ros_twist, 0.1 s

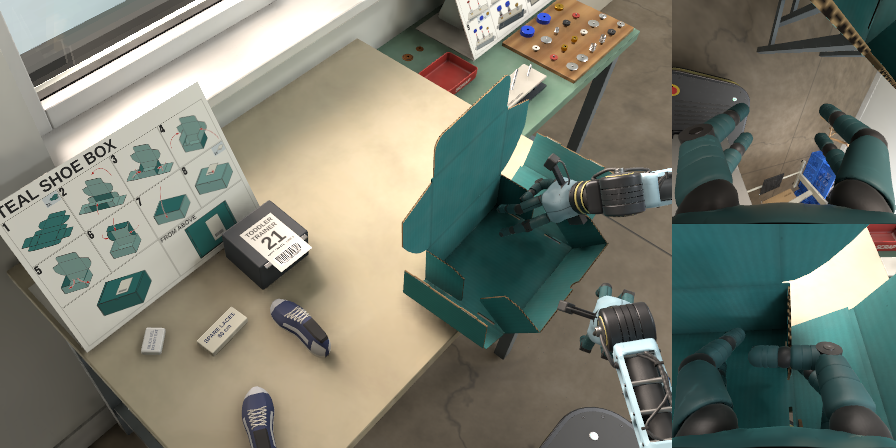R 496 -115 837, 72 1 -69, 1 -100 0, 14, tips 18 -48 131, 19 -18 94, -19 18 131, -19 -75 127. L 249 -24 791, 20 -54 -82, 28 -77 57, 72, tips 19 45 131, 19 -44 131, -19 -45 131, -19 44 131. Base. Camera 176 762 1866, 42 -45 -79, -73 -69 1

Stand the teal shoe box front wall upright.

right_twist: {linear: {x: 0.004, y: -0.001, z: -0.002}, angular: {x: 0.00, y: 0.00, z: 0.00}}
right_gripper: {position: 0.008}
right_thumb: {thumb_x: 0.000, thumb_y: 0.000, thumb_z: 0.000}
right_index: {index_x: 0.000, index_y: -0.020, index_z: -0.006}
right_middle: {middle_x: 0.000, middle_y: 0.000, middle_z: 0.000}
right_ring: {ring_x: 0.000, ring_y: 0.000, ring_z: 0.000}
left_twist: {linear: {x: 0.003, y: -0.001, z: -0.001}, angular: {x: 0.00, y: 0.00, z: 0.00}}
left_gripper: {position: 0.072}
left_thumb: {thumb_x: 0.000, thumb_y: 0.000, thumb_z: 0.000}
left_index: {index_x: 0.000, index_y: 0.000, index_z: 0.000}
left_middle: {middle_x: 0.000, middle_y: 0.000, middle_z: 0.000}
left_ring: {ring_x: 0.000, ring_y: 0.000, ring_z: 0.000}
cmd_vel: {linear: {x: 0.000, y: 0.000}, angular: {z: 0.00}}
